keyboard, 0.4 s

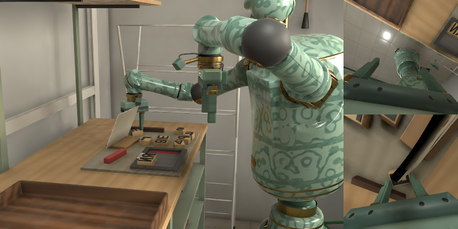R -157 454 1716, 1 100 0, -87 1 -49, 50. L 99 241 1068, 0 100 0, -5 0 100, 110. Camera 494, 0 22 97, 100 0 0

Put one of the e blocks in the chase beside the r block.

R> d15 r36 s2 e3 x8
